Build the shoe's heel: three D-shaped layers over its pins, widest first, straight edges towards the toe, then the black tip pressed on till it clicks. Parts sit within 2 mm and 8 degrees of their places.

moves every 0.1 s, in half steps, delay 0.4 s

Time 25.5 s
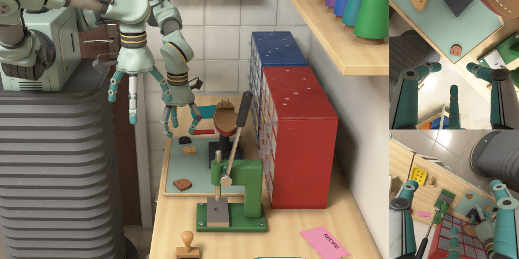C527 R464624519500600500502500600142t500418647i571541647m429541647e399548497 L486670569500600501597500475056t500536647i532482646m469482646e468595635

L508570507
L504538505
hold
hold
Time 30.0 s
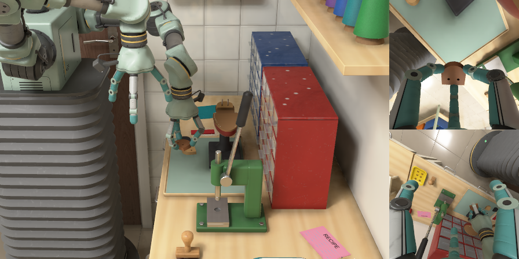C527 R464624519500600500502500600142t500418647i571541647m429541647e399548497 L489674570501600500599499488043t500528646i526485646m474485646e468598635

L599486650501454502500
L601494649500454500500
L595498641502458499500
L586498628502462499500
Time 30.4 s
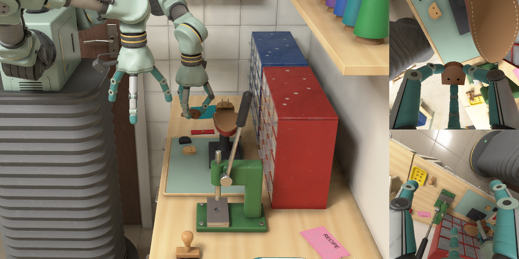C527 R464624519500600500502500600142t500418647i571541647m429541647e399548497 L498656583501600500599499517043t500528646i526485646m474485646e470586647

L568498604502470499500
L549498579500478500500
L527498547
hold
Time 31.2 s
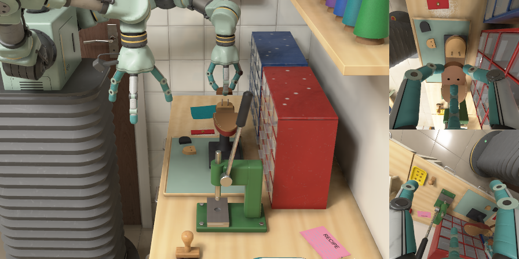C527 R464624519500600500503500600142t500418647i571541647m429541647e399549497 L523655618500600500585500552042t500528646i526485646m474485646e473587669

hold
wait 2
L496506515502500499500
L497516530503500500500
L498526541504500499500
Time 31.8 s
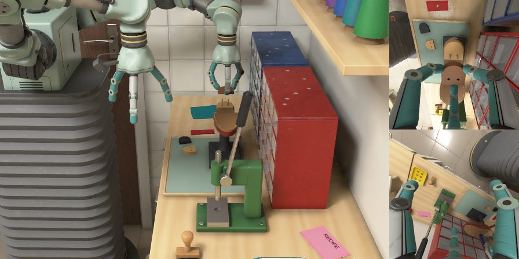C527 R464624519500600500502500600142t500418647i571541647m429541647e399549497 L524655620500600500585500553042t500528646i526485646m474485646e474587670

L498530544
L496530535503500500500
L496528525
L497524512
L498522507
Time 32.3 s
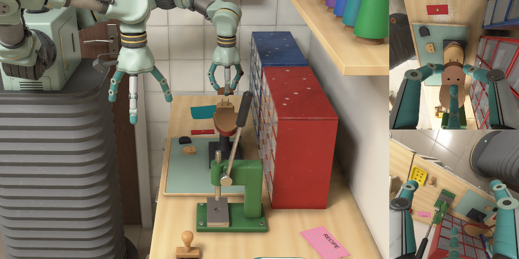C527 R464624519500600500502500600142t500418647i571541647m429541647e399549497 L524657623500600501585499553042t500528646i526485646m474485646e474588672

L497520502
L497518502
L497512502
Li484507494m516509494
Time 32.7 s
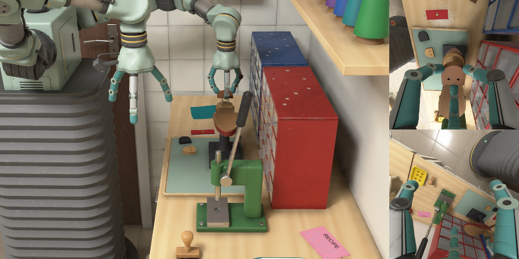C527 R464624519500600500502500600142t500418647i571541647m429541647e399549497 L524662627500600502585499553042t500528646i526485646m474485646e474590675

hold
hold
hold
L497508502
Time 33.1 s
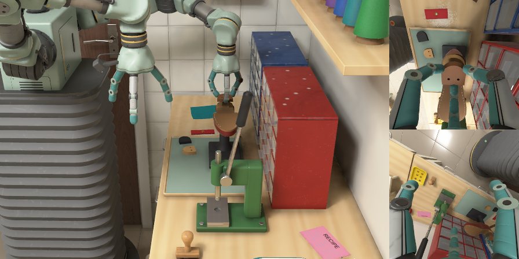C527 R464624519500600500503500600142t500418647i571541647m429541647e399549497 L524665627500600503585499553042t500528646i526485646m474485646e475592675

L497518502
L497526502
L498526504
L497518502
hold
L497502502
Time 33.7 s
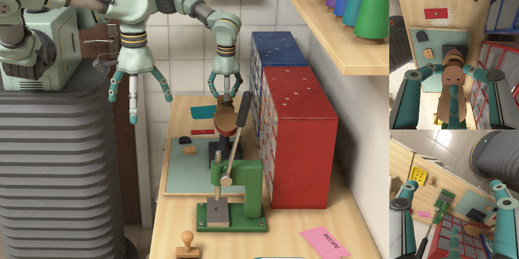C527 R464624519500600500502500600142t500418647i571541647m429541647e399549497 L524666627500600502585499553043t500528646i525484646m474485646e475593675

hold
hold
Lt500494498i492504497m508504497
Lt500501500i499500500m501500500
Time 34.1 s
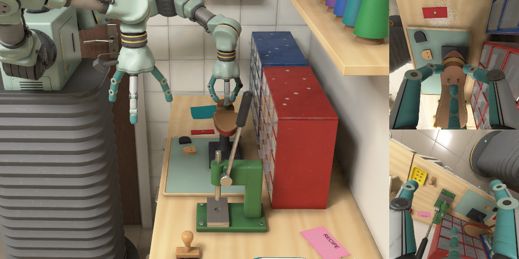C527 R464624519500600500502500600142t500418647i571541647m429541647e399549497 L524670627500600502585499552043t500528646i525484646m474485646e475595675

Lt500502500i501499500m499499500
Lt500503500i502499500m498499500
Li502499500
hold
L497486502t500502500
L497466502
L490440500t500502500
L477416500500502500500i501500500
L442416496500508500500m499500500
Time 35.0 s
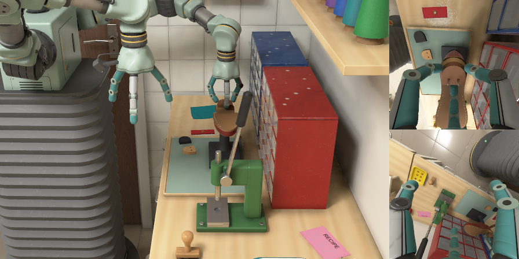C527 R464624519500600500502500600142t500418647i571541647m429541647e399549497 L524670627500600502585499553049t500532646i528483646m471483646e475595675

L398438494500514500500
L360480489500520500500
L344526489498526501500
L358574491498528501500
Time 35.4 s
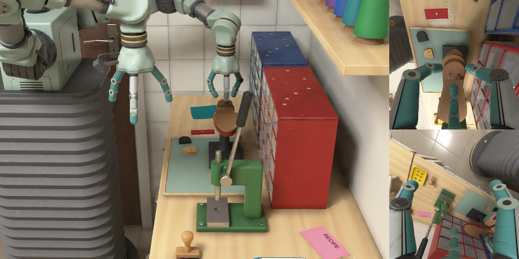C527 R464624519500600500502500600142t500418647i571541647m429541647e399549497 L523664627500600502585499552051t500534646i529483646m471483646e474591676

L391618494497530502500
L429650495497530502500
L462668499497528502500
L483670500498524501500
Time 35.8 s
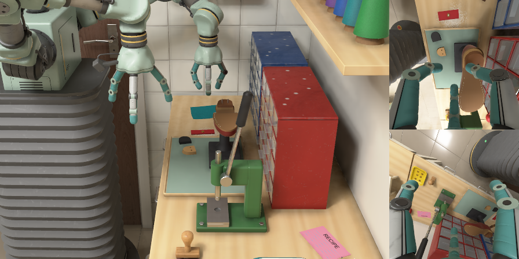C527 R464624519500600500502500600142t500418647i571541647m429541647e399549497 L506658625501600502589498545052t500534646i529483646m471483646e472583684

L491662502497522500500
L494638502497518500500
L494606502499514498500
L497570502499510498500
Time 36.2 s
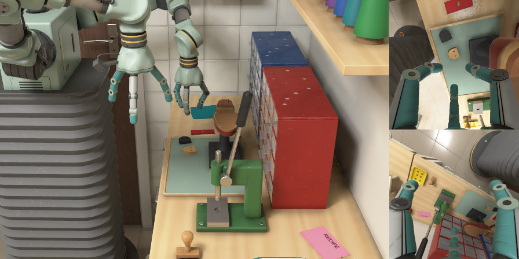C527 R464624519500600500502500600142t500418647i571541647m429541647e399549497 L493677624500600501595499531052t500534646i529483646m471483646e474594687

L498538501
hold
hold
hold
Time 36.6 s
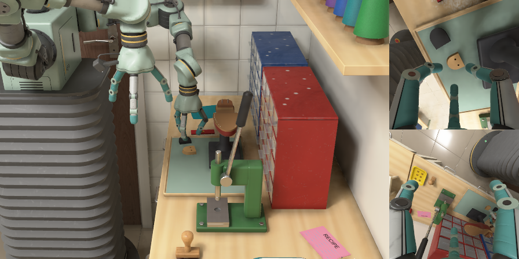C527 R464624519500600500502500600142t500418647i571541647m429541647e399549497 L492700624500600500598500520052t500534646i529483646m471483646e475610685

hold
hold
hold
L498510501
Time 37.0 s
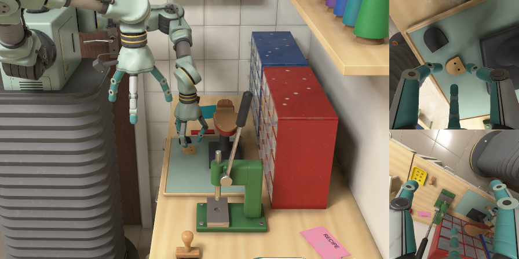C527 R464624519500600500502500600142t500418647i571541647m429541647e399549497 L492705623500600500598500518052t500534646i529483646m471483646e475613684

L498522501500502500500
L500534500
L500536500
L500534500
L497530500
L498520501
L497512502
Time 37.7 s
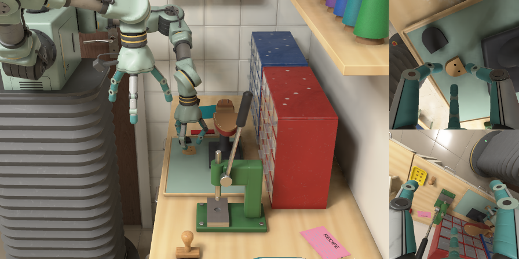C527 R464624519500600500502500600142t500418647i571541647m429541647e399549497 L492708623500600500598500517052t500534646i529483646m471483646e475615683

hold
Li500500501m500500501
hold
Lm500499501
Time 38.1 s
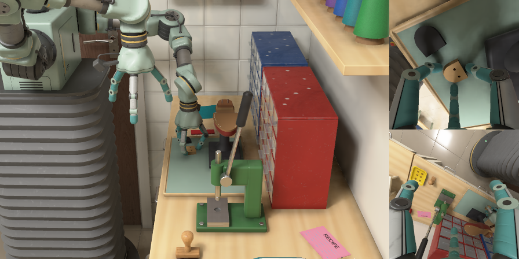C527 R464624519500600500502500600142t500418647i571541647m429541647e399549497 L492713623500600500599500517052t500534646i529483646m471483646e475619682

Lt500497500i497502500m503501500
Lt500496500i496503500m504502500
Lt500496500
Lt500496500i496502500m504502500
Lt500496500i496502500m504502500
Lt500496500i496502500m504502500
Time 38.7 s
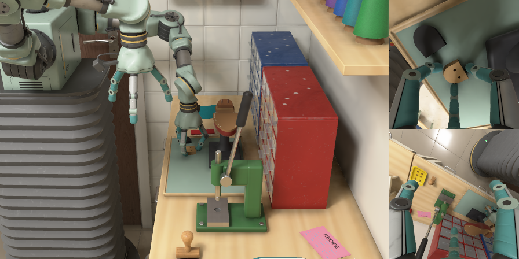C527 R464624519500600500502500600142t500418647i571541647m429541647e399549497 L492713623500600500599500517051t500533646i529483647m471484646e475619682

Lt500501500i499500500m501500500
Lt500496499i494504498m506503498
Lt500491497i487507495m512507495
Lt500487495i483510493m517510493
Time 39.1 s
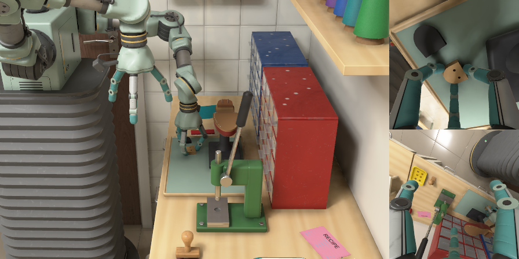C527 R464624519500600500502500600142t500418647i571541647m429541647e399549497 L492713623500600500599500517042t500528646i526485647m474485646e475619682

L498498501m516509493
L497482502500502500500
L498462501500506500500
L498434501500522500500
L498408501500540500500
L497378502500566500500
L497354502500586500500
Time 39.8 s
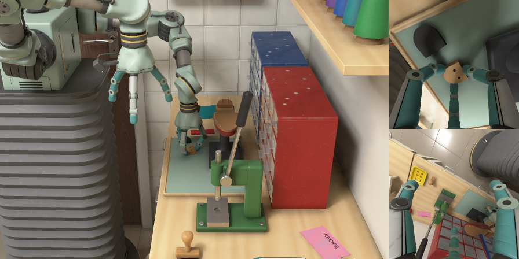C527 R464624519500600500502500600142t500418647i571541647m429541647e399549497 L492713623500600500599500517038t500527646i524486646m476486646e475619682

L497336502500600500500
L500326503500610500500
L510326507500618500500
L527332510500626500500
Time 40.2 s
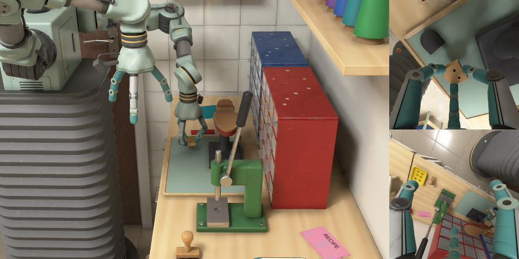C527 R464624519500600500502500600142t500418647i571541647m429541647e399549497 L492702623500600500600500501038t500527646i524486646m476486646e476610683

L553358518501628502500
L576386525501626502500
L593420531501616502500
L601450532498602501500
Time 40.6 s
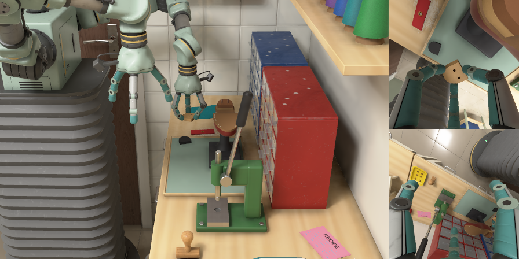C527 R464624519500600500502500600142t500418647i571541647m429541647e399549497 L493677623501600500586499449038t500527646i524486646m476486646e473591686

L591472529500582500500
L572488523500560500500
L546494515500538500500m514510494
hold
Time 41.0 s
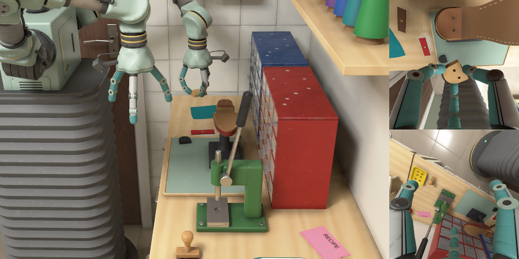C527 R464624519500600500502500600142t500418647i571541647m429541647e399549497 L503658626500600500538500408038t500527646i524486646m476486646e470580686

hold
hold
hold
Li486510494m515508494
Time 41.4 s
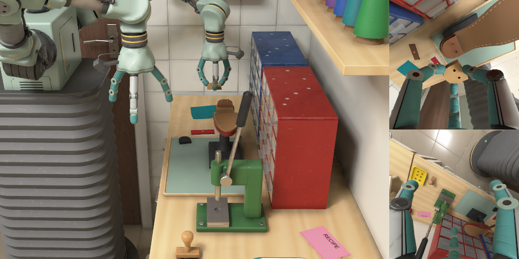C527 R464624519500600500502500600142t500418647i571541647m429541647e399549497 L515655630500600500502500400038t500527646i524486646m476486646e471580683

hold
hold
hold
L511506494502500499500
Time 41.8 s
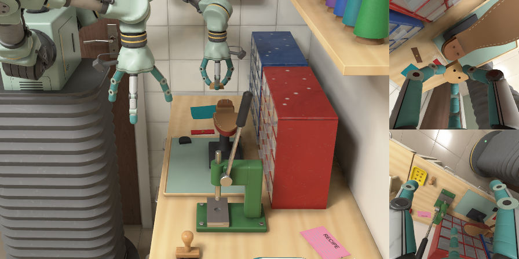C527 R464624519500600500502500600142t500418647i571541647m429541647e399549497 L517655630500600500498500400038t500527646i523486646m476487646e471581683

L523514488503502498500
L534524479
L538530477503502498500
L530530480
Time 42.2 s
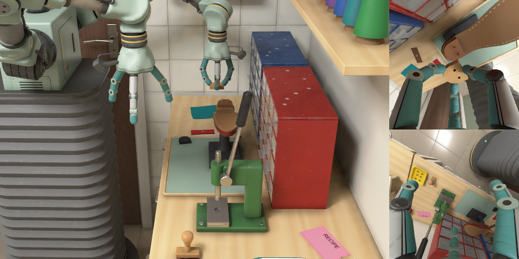C527 R464624519500600500502500600142t500418647i571541647m429541647e399549497 L517655630500600500498500400038t500527646i524487646m476486646e471581683

L519528488502502499500
L509524496
L503520500
L498520501
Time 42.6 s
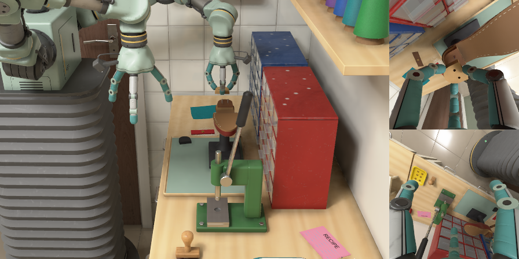C527 R464624519500600500502500600142t500418647i571541647m429541647e399549497 L522659627500600502498502400038t500527646i524487646m476486646e473584677

L497518502
L497512502
hold
hold
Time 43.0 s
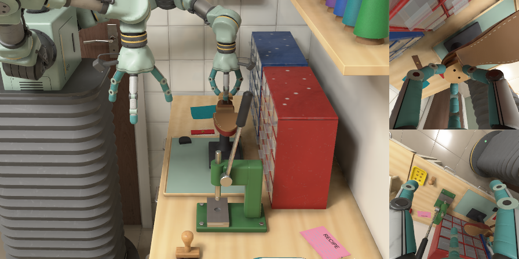C527 R464624519500600500502500600142t500418647i571541647m429541647e399549497 L524663626501600503497503400038t500527646i524487646m476486646e474588673

hold
Li485509493m514510494
hold
L497500502
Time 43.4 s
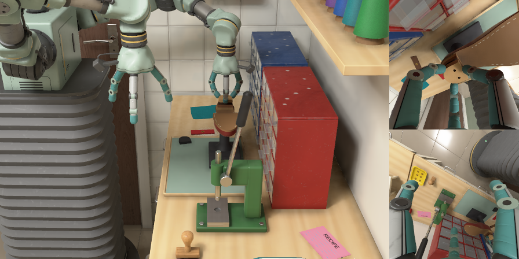C527 R464624519500600500502500600142t500418647i571541647m429541647e399549497 L524665626501600503497503400038t500527646i524487646m476486646e474589673

L497508502
L497514502
L497514502
hold
hold
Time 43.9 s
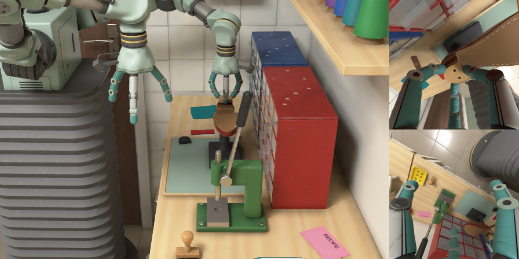C527 R464624519500600500502500600142t500418647i571541647m429541647e399549497 L524665626501600503497503400038t500527646i523487646m476487646e474589673

L497500502
hold
hold
Lt500494498i493505497m508504497
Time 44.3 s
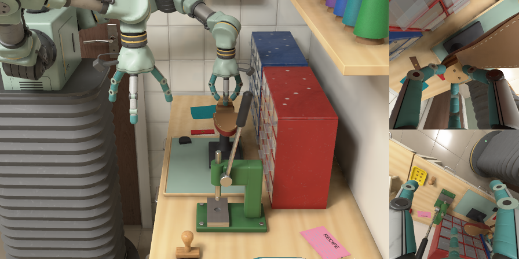C527 R464624519500600500502500600142t500418647i571541647m429541647e399549497 L524667626501600503497503400038t500527646i523486646m476487646e474591673

Lt500499500i499500500m501500500
Lt500501500i501499500m499499500
Lt500503500i502499500m498499500
Lt500503500i502499500m497499500
Li502499500m498499500
hold
Lt500501500i502499500
L497486502t500502500m500499500
L497468502
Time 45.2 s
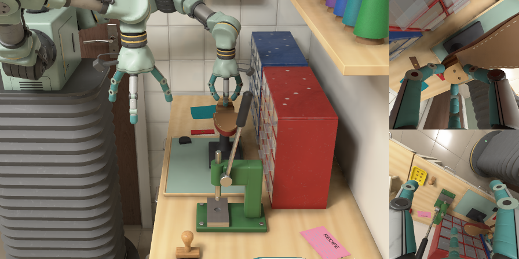C527 R464624519500600500502500600142t500418647i571541647m429541647e399549497 L524668626501600503497503400044t500530646i526485646m473485646e474591673

L488448507
L471430514m499499500
L441430529
L405446546500502500500
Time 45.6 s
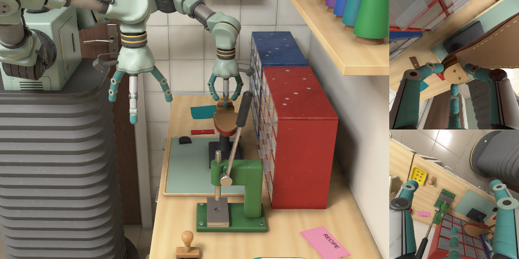C527 R464624519500600500502500600142t500418647i571541647m429541647e399549497 L524667626501600503497503400048t500532646i528484646m472485646e474591673

L374472562498504501500
L355498570
L358528571498504501500
L371564564498506501500
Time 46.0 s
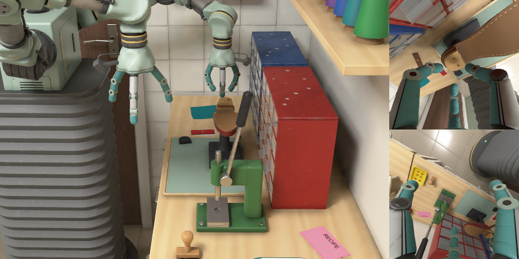C527 R464624519500600500502500600142t500418647i571541647m429541647e399549497 L519658628501600503497503400049t500533646i528484646m472484646e473584676

L397600549
L428632534498506501500
L457650519
L478662511498504501500
